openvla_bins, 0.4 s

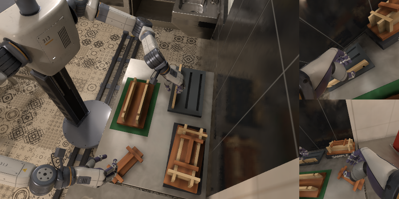R -151 226 742, 37 -23 90, 88 41 -25, 27, tips 15 25 124, 21 68 125, 4 68 125, -12 68 121, -28 70 109. L 121 -48 1011, 1 50 87, -97 -19 12, 28, tips 15 -25 124, 21 -68 125, 4 -68 125, -12 -69 122, -27 -71 109. Base. Camera 945, 1 -53 -85

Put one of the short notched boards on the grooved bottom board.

128 128 128 128 128 128 74 128 128 128 128 128 128 128 128 128 128 128 128 128 128 128 134 148 163 135 128 127 70 127 127 128 129 128 128 128 128 129 128 130 128 128 129 128 128 128 128
